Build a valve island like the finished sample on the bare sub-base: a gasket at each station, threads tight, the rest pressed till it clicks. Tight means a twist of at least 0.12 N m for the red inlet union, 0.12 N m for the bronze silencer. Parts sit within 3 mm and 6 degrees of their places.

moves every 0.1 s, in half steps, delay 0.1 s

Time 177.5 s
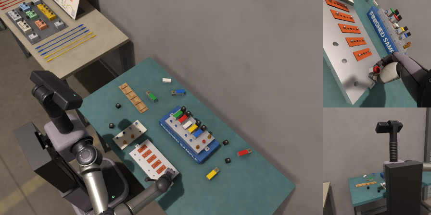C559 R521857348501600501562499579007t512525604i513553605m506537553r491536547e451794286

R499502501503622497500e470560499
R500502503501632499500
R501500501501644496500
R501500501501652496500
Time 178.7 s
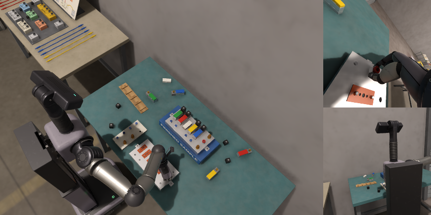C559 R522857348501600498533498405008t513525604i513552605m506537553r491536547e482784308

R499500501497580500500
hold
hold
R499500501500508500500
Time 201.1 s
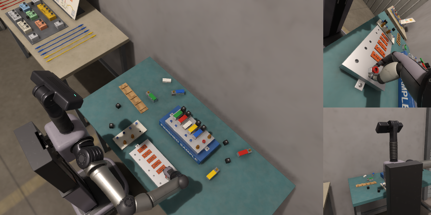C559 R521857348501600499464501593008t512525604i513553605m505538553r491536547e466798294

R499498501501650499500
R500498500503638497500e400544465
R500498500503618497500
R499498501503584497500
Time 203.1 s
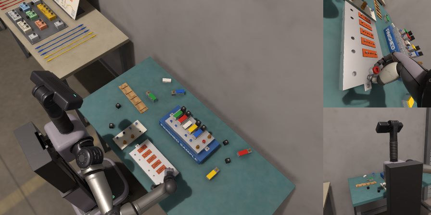C559 R521857348501600499500501600018t512519604i512561605m505537557r491535550e459802291

R500496500500434500500i500499500m500499503r500499504
Rm500500502
hold
R499498501m500500501
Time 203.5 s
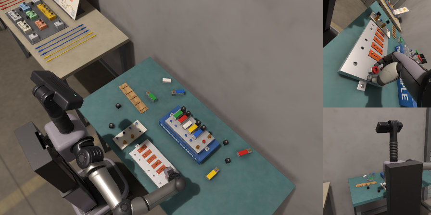C559 R521857348501600499459501591018t512518604i513560605m505536561r491534555e470794296

hold
hold
Rt500504500i500497500
R500500503t500505500i500496500
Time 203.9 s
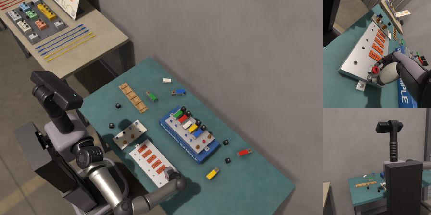C559 R521856348501600499458501591017t512519604i513560605m505536562r491534555e470794296

Ri500496500
Rt500504500i500496500
Rt500504500i500496500
R499498501500502500500t500499500i500496500
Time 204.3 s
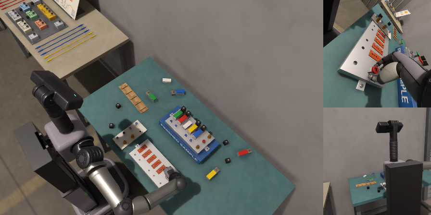C559 R522857348501600499458501591010t513523605i513555605m505536562r491534555e471794297

R499498501500518500500i500495500
R499498501501536499500t501507498i501493498
R499498501501552499500t502521493i503482493m500500498r500500498
R500500500501560499500t504532486i506472485m500500497
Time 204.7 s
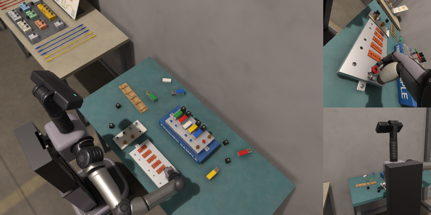C559 R522857349501600500471501596008t512524604i513553605m505536562r491534555e467797294

R499498501500566500500t504533484i506470483r500500497e444548474
R499498501500572500500m500500497
R499498501501574499500t506532485i506470484m500500497r500500498
R500498500501576499500r500500498
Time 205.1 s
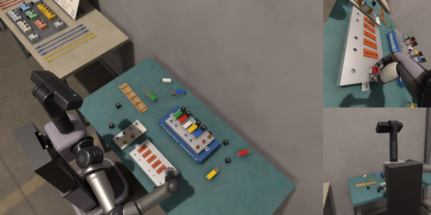C559 R521857349501600499501501600006t509526604i514552605m505536559r491534552e461802292

R501498501501576499500m500500497r500500498
R501498501503578500500t511532484r500500498
R501498501503578500500
R501496501501574499500t513532484m500500498r500501498e462508488
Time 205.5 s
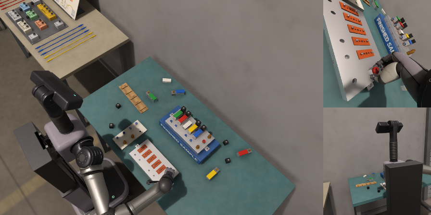C559 R521857349501600499539500592006t506526603i514551605m506537555r491534550e452806289

R501496501501554499500
R503496500501534499500t516532484i505472484m500501498r500501498
hold
hold
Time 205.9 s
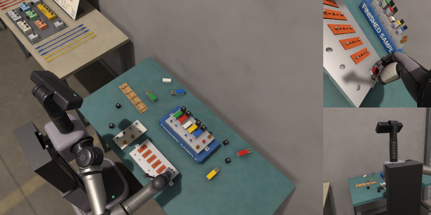C559 R521857349501600500563499577006t504526603i514551604m505537553r491535548e447807287

Rt519533483i505473485r500501499
hold
hold
R499500501500500500500
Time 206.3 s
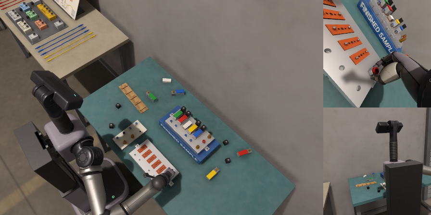C559 R521857349501600501564499577006t506526603i514551604m505538553r491536547e447807287

Rt519534483i505473486
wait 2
Rt513522492i502483493
Rt502504499i500497499
Rt500499500i500501500
Rt500497500i500502500
Rt501496500i500503500
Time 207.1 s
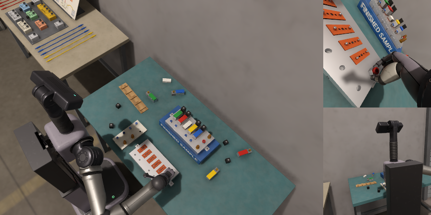C559 R521857349501600501564499577008t504525603i514553605m505538553r491536547e447807287

Rt503492500i500506500m500500501r500499501
Rt505494501i499508500m500499505r500499504
Rt506497501m500500505
Rt505500501i499502500m500500505r500499505
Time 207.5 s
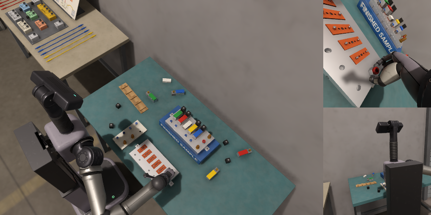C559 R521857349501600501564499577019t508517604i514560605m505537556r491535549e447807287

Rm500500505r500499505
Rt502501500
hold
Rm500500502r500500501
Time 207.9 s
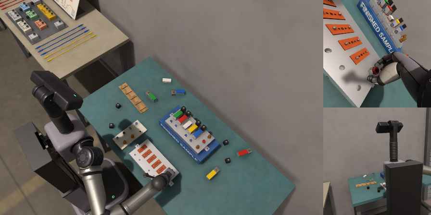C559 R521857349501600501564499577018t512518604i513561605m506537562r491534555e447807287

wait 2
R501482501497500500500r500500501
R500464503497498500500
R489442512497488500500
R472430523500476500500
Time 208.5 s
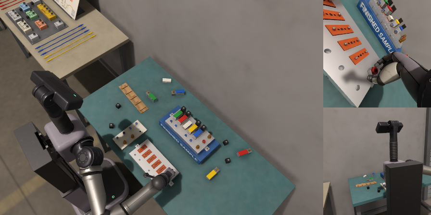C559 R522855349501600500564499577018t512519604i513561605m506537563r491534555e447807287

R451436542501456501500
R432452557501442501500
R419470567501430501500
R415482571501426501500
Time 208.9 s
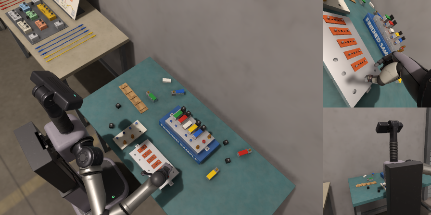C559 R514845355501600500546499589018t512519604i513561605m506537563r491534556e448805287

R413488574501424501500e528492508
R413492574501422501500e538488512
R411492573501422501500e546484516
R411494573501422501500e553474517
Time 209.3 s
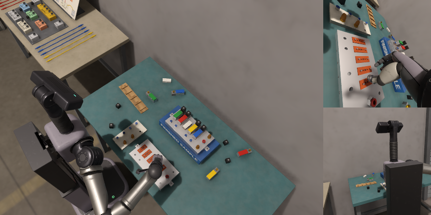C559 R503844364500600501513499599018t512519604i513561605m506537563r491534556e451804288

R411494573500424503500e564468525
R411494573500424503500
R413494574500424503500
R411496573501424501500
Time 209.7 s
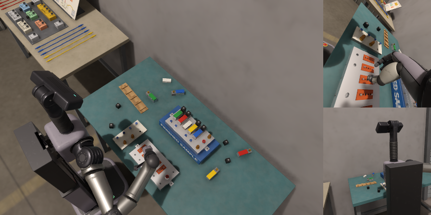C559 R488843377499600501468499595018t512519604i513561605m506537563r491534556e464798292

R411496573501424501500
R411496573501424501500
R411496573501424501500
R414500573501424501500
